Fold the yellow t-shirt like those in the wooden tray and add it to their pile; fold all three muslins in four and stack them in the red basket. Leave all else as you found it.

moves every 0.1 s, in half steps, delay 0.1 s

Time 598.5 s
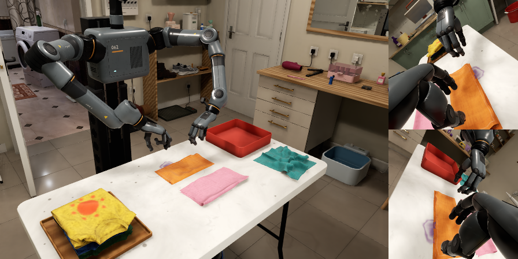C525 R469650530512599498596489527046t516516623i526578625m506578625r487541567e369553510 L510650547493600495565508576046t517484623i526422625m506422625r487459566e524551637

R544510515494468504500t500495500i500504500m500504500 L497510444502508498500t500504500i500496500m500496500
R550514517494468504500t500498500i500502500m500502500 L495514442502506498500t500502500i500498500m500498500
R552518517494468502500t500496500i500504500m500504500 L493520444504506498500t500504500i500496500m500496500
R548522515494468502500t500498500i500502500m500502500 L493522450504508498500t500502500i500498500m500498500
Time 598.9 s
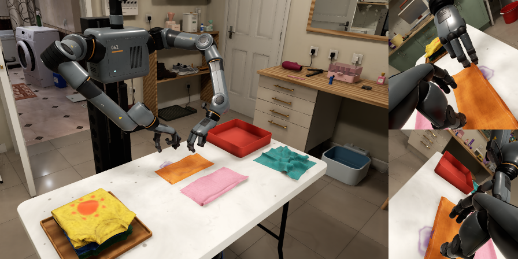C525 R478653533510599497586493550053t516512623i527581625m506581625r487541567e383553510 L509653535493600498569506572053t517488623i527418625m506418625r487459566e519556624

R540522513494468502500t501496500i500504500m500504500 L491522458502508498500t500504500i500496500m500496500
R532522510496472502500 L489522468502506498500
R524522510496482502500 L488522480m500498500
R518520508 L488520486500500498500e486528490
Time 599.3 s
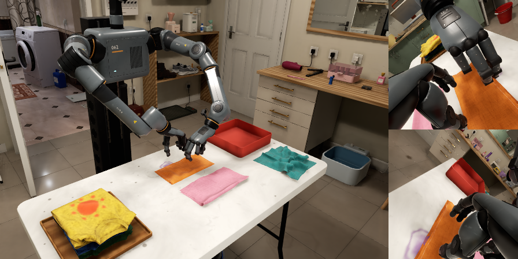C525 R487658536509599495573496568061t517509624i527585625m506585625r487541567e396557512 L507657526494600501573504568061t517492623i527414625m506414625r487459566e511564614

R514522506t500499500e512528504 L490522490e490532498
R512524506e506532504 L490524492
R510526504e512524506 L490526492
R510526504e510524506 L492526492
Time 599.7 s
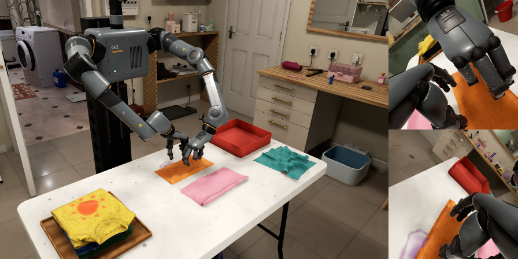C525 R490663537509599494573497569062t517508624i527585625m506586625r487541567e400562514 L505663524495600501573503569062t517492623i527414625m506414625r487459566e508571612

R506528502e510522506 L496528496500500498500
R502528502e510520506 L498528500
R502514500e504510504 L498514498
R500506502e498510500
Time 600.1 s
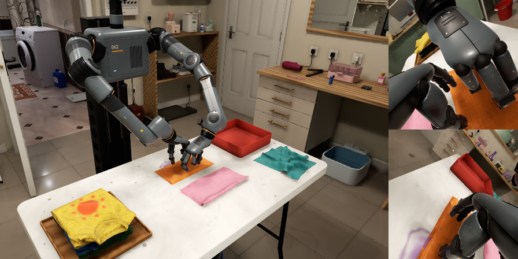C525 R491668537509599494573497569062t517507624i527585625m506586625r487541567e403566515 L504668524496600501573503569062t517492623i527414625m506414625r487459566e505577610

L500500500
hold
hold
hold
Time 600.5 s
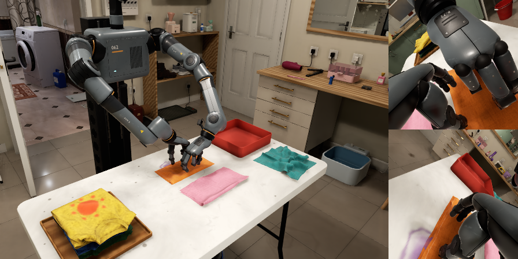C525 R491669538509599494573497569062t517507624i527585625m506586625r487541567e402568515 L504668523496600501573502569062t517492623i527414625m506414625r487459566e505577610

R500508500 L498510500
R500518500 L498518500
R500520500 L500520500
R500516500 L502516500
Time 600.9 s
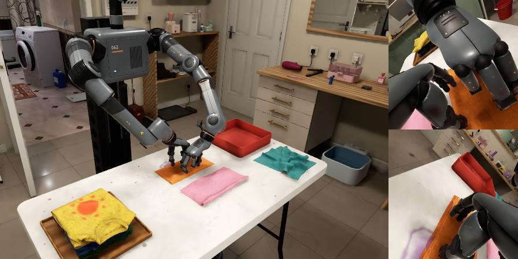C525 R491671538509599494573497569062t517507624i527585625m506586625r487541567e403569516 L504671523496600501573503569062t517492623i527414625m506414625r487459566e503580610

R500512500 L500512500
R500508500 L500510500
R498508500 L500508500
R498510500 L498508500e490520500
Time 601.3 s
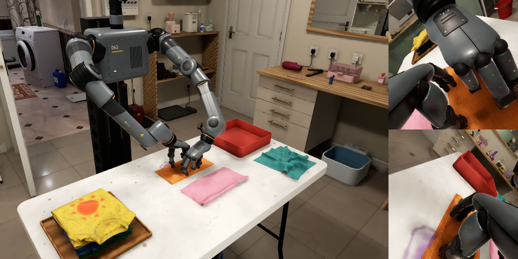C525 R491673538509599494573497569062t517507623i527585625m506586625r487541567e403571516 L504673524496600501573503569062t517492623i527414625m506414625r487459566e501583609

hold
R498512500 L502506500
hold
Ri500501500
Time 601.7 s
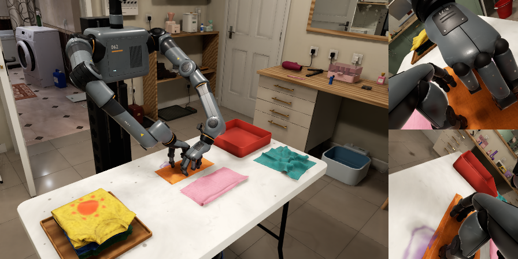C525 R491673538509599494573498569062t517507623i527585625m506586625r487541567e403571516 L504674523496600501573502569062t517493623i527414625m506414625r487459566e499586609

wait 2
R498510498t500505501i500499500m500498500 Lt500496500i500502500m500501500
Rt501513500i500495500m500494499r500500498 Lt501489500i500505500m500505500r500500498
Rt501521498i499491499m500490498r500500497 Lt501481499i499509500m500508499r500500497
R500508500t501523497i499490499m500490498 Lt501476497i499511499m500511498
Rt502521497i499489499m500490499r500500497 Lt501479497i499511499m500511498r500500497
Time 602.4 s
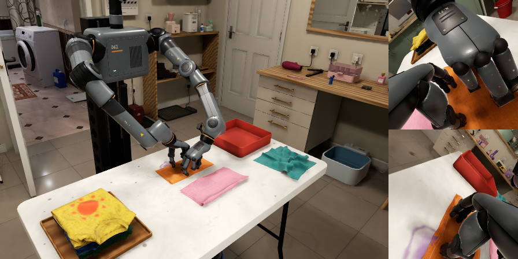C525 R491673538509599493573498568050t516515623i527582625m506580624r487541565e403571516 L504674524496600501573502569050t517485623i527419625m506418624r487459565e499586609

Rt501510498i499491499m500492499r500500497 Lt501488498i499508499m500509499r500500497
Rt500502500m500495500 Lt500497500
R496504498t500497501i500496500r500500498 L500502500498500502500t500502501m500502501r500500498
R498504498500500500500t499494502i500499501m500501501r500500501 Lt499506502i500500501m500499501r500500501
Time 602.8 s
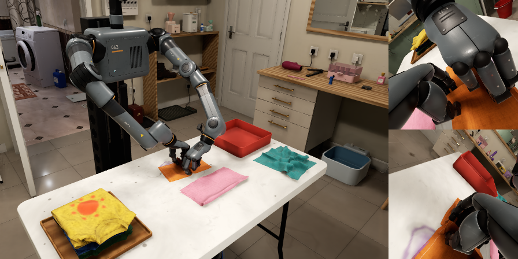C525 R491673538510599494573497569021t518533621i526571623m506569623r487541561e403572516 L504674523496600501573503569020t518466621i526430624m506430623r487459561e499586609

Rt499491502i500502501m500503501r500500503 Lt499510502i500498501m500497501r500500504
R498504500500500500500t499489502i500504501m500505502r500500506 Lt499513502i500496501m500496501r500500506
Ri500502500m500502501 L502502502i500498500m500498501
Rt500492501i500501500r500500503 Lt500509502m500500501
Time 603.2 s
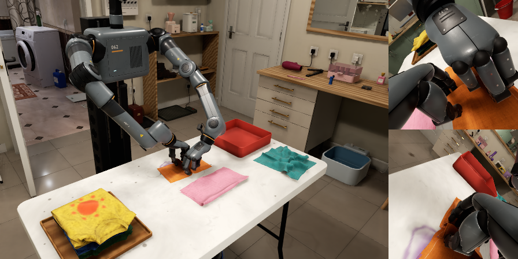C525 R491673538510599495573496569029t517527623i526572624m506572624r487541564e403572516 L504674523495600500573504569028t517472622i526428625m506428624r487460564e499586609

R500506498502500500500t500497501i500498500m500498500 Lt500504501i500502500m500502500
Rt501504500m500498499r500500499 Lt500497500
Rt501512498i500495499m500495498r500500497 L500506500500500502500t501488498i500505499m500504498r500500498
R500506500500500498500t502520495i499492498m500492497 Lt502481495i499509498m500508497r500500497
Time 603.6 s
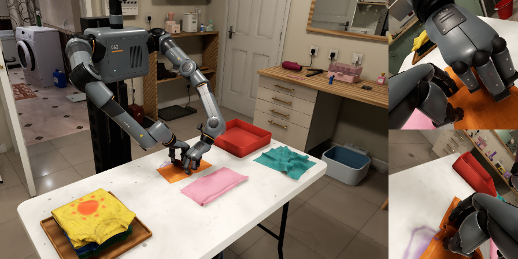C525 R491673538510599495573496569032t517524623i526572624m506571624r487541567e402572516 L504674523495600500573503569032t517477623i526429625m506428624r487459567e500586610

Rt502519495i499492498m500492498r500500497 L500504500t502481495i499509498m500508498
Ri499493499m500494499r500500497 Li499507499m500507499r500500497
R498500500t501507498m500495499r500500497 L500500502498500500500t500492498i500506499m500505499r500500497
R498500500502500500500t500505499i500495500m500495500r500500497 Lm500505499
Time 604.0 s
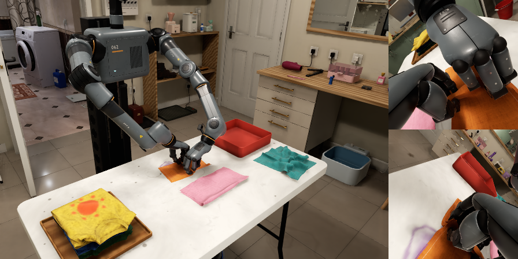C525 R491674538511599495573496569004t518543619i525563623m506563622r487541563e402573516 L504674523494600500573504569008t518460619i525435623m506435622r487459563e499587610

Rr500500497 Lt501492498i499507498m500505499r500500497
Rt500505499i500495499m500496500 L500502500500500502500i499508498m500505499
R500502500500500498500t501506499i500494499m500496499r500501497 Lt501492497m500506498r500499497
Rm500496499 L500502500t501492497i499509498
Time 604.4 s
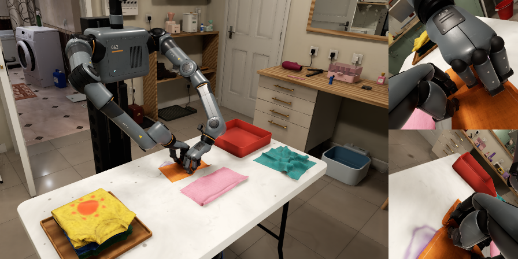C525 R491673538511599496573495569000t518545619i525561623m506559622r487541559e402573516 L504674523494600499572505569005t517458620i525436624m506438622r487459560e500586610

Ri499494499m500496499 Lt501493498m500505499r500499498
Rt501507497i499493498m500495498r500501499 L500500500498500500500r500499498
Rt501508497i499492498m500494498 Lt501492498i499506499m500505499
R500502500502498500500t501509497 Li499507498m500506498r500499499
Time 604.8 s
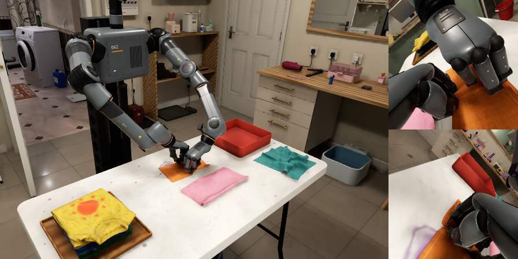C525 R491673538512599496573494569000t518545620i525561624m506558623r487542557e401573516 L504674523494600499573506569000t518456619i525440623m506440623r487458557e500587610

Ri499492497 L500502500t501491497i499508498
Rt501510496i499491497m500494498 L500502500500500502500i499509497m500507497
Rt501510496 Lt501490496
hold
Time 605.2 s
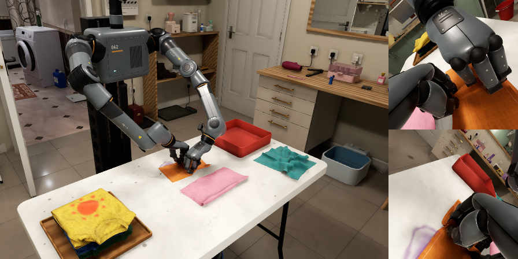C525 R491673538512599497572494569000t518545620i525560624m506557623r486542557e401574516 L504674523493600498572506569000t518456620i525440624m506440623r486457556e500587610

R500504500500500498500t501511496m500494497
hold
Rm500493497
Ri499490497
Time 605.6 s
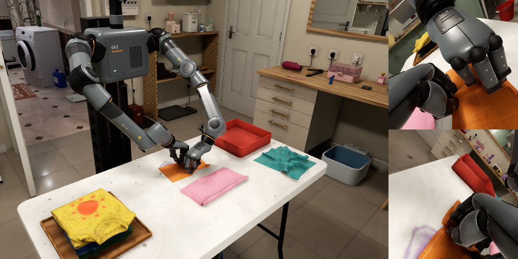C525 R491673538513599497572493569000t518545621i525560624m506557623r486542557e400574516 L504674524493600498572507569000t518456620i525440624m506440623r486457556e500587610

hold
Rt501511495
Rt501512495m500493497
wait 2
R500500500500500502500i499490497 L502500500
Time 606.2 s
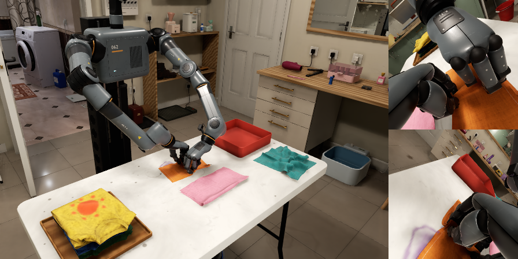C525 R491673538513599497572493569000t518545621i525560624m506557623r486542557e400574516 L504674524493600498572507569000t518456620i525440624m506440623r486457556e500587610

R500496500 L502496500
R500494500 L500490500
R500490500i499490496m500493497 L498486500500500498500
R500486500498500500500 L500484500
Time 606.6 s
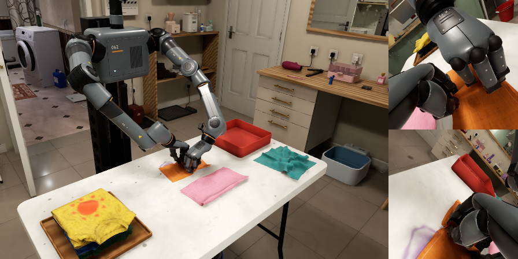C525 R491672538512599497572493569000t517545621i525559625m506556623r486542557e401573516 L504673524493600498572506569000t518456620i525440624m506441623r486457556e501585611

R500484500 L500484498
R500484500498500502500 L500484500502500500500
R500484500 L500482500
R500482500 L500480500
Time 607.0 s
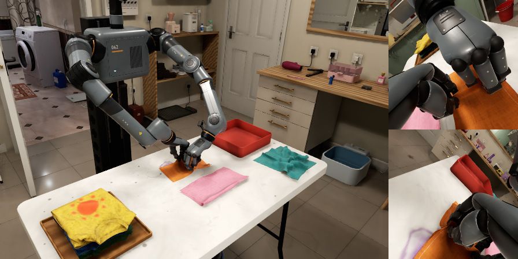C525 R491669538511599496572495569000t517545621i525559624m506556624r486542557e401570515 L504669524494600499573505569000t518456620i525440624m506441623r486457556e504581611

R500478500500502502500 L498478500502500498500
R500476500498502502500 L500474500
R500472500498500502500 L500472500502500498500
R498472502498500504500 L500470500502500498500
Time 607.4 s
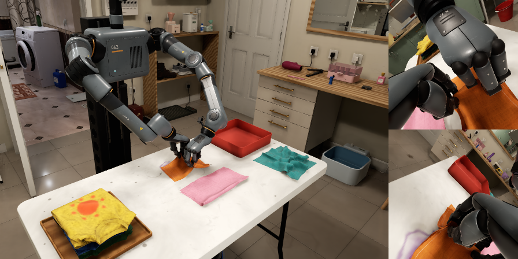C525 R491664537510599495573496568000t517545621i525559624m506556624r486542557e401565514 L504664524495600500573504569000t518456620i525440624m506441623r486457556e506576611

R500468502 L500468500502500498500
R500468502498500502500 L500466500502500498500
R500468500498500502500 L500466500502500498500
R500466500498500502500 L498466500502500498500
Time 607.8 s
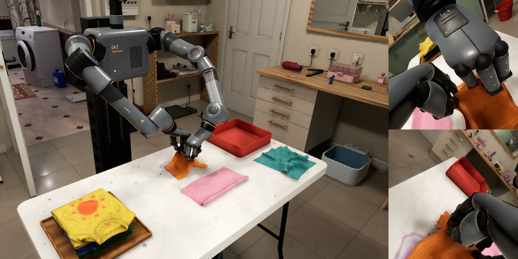C525 R491657538508599493573498568000t517545621i525559624m506556624r486542557e402558514 L504657523497600501573501569000t518456620i525440624m506441623r486457556e509569612

R500466500 L500466500
R500466500500500502500 L500466500502500500500
R500466500 L500466500
R500466500 L500466500
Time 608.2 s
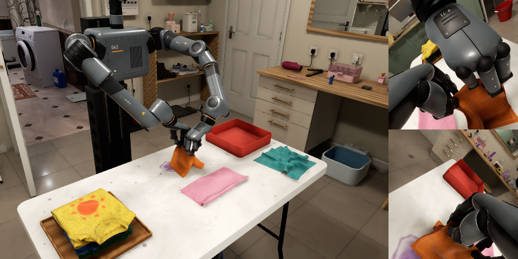C525 R491650538507599493573500568000t517545621i525559624m506556624r486542557e402551514 L504650523498600503572500569000t518456620i525440624m506441623r486457556e511563613

R500464500 L500464500
R500464500 L500462500
R500464500 L498462500
R500462500 L500462500
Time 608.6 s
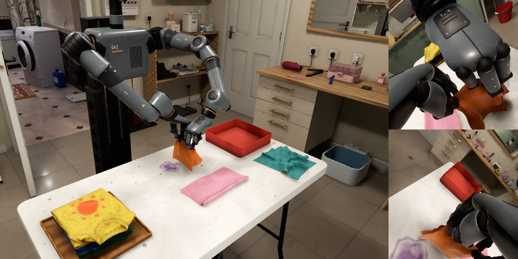C525 R491643538507599493573500568000t517545621i525559624m506556624r486542557e401545514 L504643523498600503573500569000t518456620i525440624m506441623r486457556e512557614

R500460500 L500462500
R500462500 L500462500
R500464500 L500462500
R500476502 L500476502
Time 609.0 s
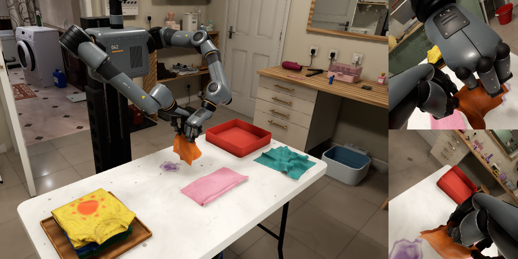C525 R491634537507599493573500568000t517545621i525559624m506556624r486542557e399539515 L504634523498600503573500569000t518456620i525440624m506441623r486457556e513551615

hold
L500500500
hold
hold
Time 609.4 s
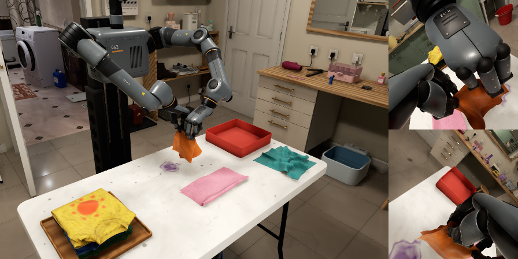C525 R491632538507599493573500568000t517545621i525559624m506556624r486542557e399537515 L504632524498600503573500569000t518456620i525440624m506441623r486457556e513549616

hold
hold
hold
hold
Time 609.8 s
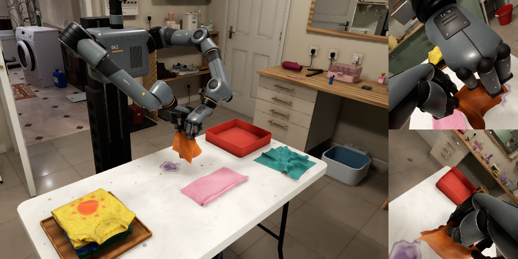C525 R491632538507599493573500568000t517545621i525559624m506556624r486542557e399537515 L504632523498600503573500569000t518456620i525440624m506441623r486457556e513549616

hold
hold
hold
hold
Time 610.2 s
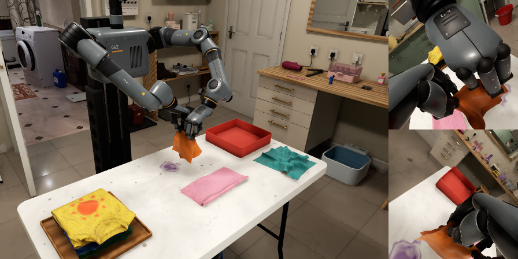C525 R491632538507599493573500568000t517545621i525559624m506556624r486542557e399537515 L504632523498600503573500569000t518456620i525440624m506441623r486457556e513549616

hold
hold
R498498500 L498498502
R492492506 L494492508
R488484514 L488484514
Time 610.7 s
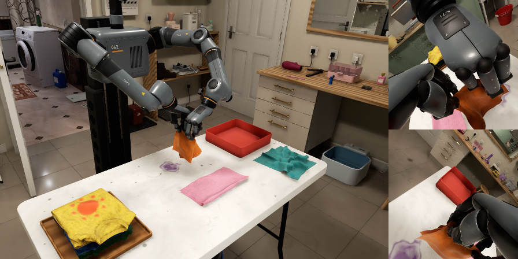C525 R491632538507599493573500568000t517545621i525559624m506556624r486542557e399537515 L504632524497600503573500569000t518456620i525440624m506441623r486457556e513549616

R484478518 L484478516
R484478520 L482478518
R484480518 L484478518
R484480516 L484478518
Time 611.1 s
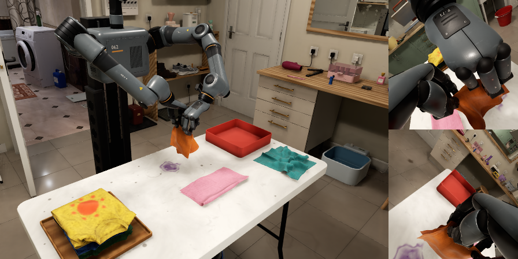C525 R488628542507599493573500568000t517545621i525559624m506556624r486542557e396533516 L500628527498600503573500569000t518456620i525440624m506441623r486457556e515544619

R484480516 L486480516
R486480516 L486480516
R490488512 L490488512
hold
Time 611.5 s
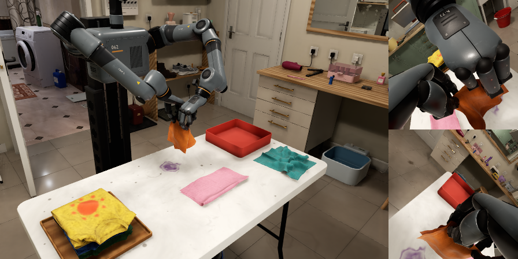C525 R484624545507599493573500568000t517545621i525559624m506556624r486542557e393529517 L497623531498600503573500569000t518456620i525440624m506441623r486457556e516539623

R500500500
hold
hold
hold
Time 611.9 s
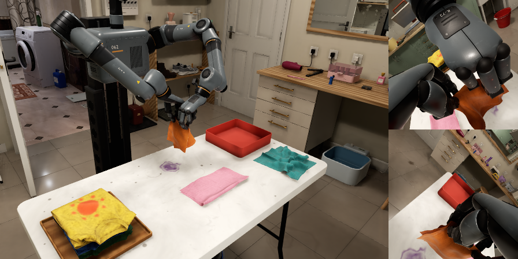C525 R484623545507599493573500568000t517545621i525559624m506556624r486542557e393528517 L497624531498600503573500569000t518456620i525440624m506441623r486457556e516539623

hold
hold
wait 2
B503500504
B512500516
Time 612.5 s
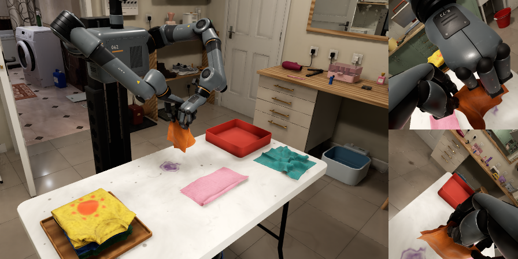C525 R484623545507599493573500568000t517545621i525559624m506556624r486542557e393528517 L497624531498600503573500569000t518456620i525440624m506441623r486457556e516539623

R500500500 B524501534
R508504500 L508504498 B535502552
B543503562
L512504502 B548503566
